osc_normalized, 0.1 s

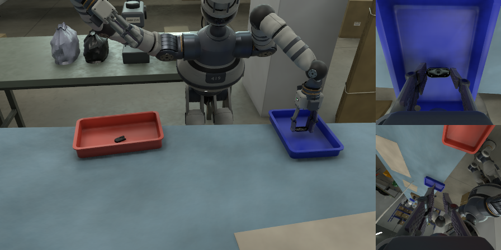R 385 -333 382, 12 70 -71, -91 -20 -35, 20. L 445 268 43, 0 0 -100, 0 -100 0, 53. Camera 1361 -265 722, -82 9 -57, 11 99 0

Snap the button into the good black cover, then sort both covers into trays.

[0.000, 0.000, 0.000, 0.000, 0.000, 0.000, 0.67, 0.001, 0.000, -0.027, 0.000, 0.000, 0.000, 0.27]
